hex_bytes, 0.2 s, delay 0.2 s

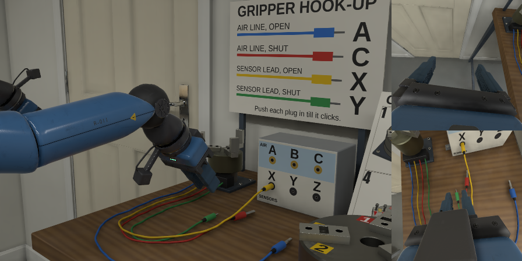R 20 271 819, 45 76 47, 73 -1 -69, 24. L -368 222 1083, 52 68 52, 65 8 -76, 94. Base. Camera 1209, 0 20 98, 100 1 0

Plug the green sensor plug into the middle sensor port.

7DE7F57EA800800800BE2800800800800800800000800800800
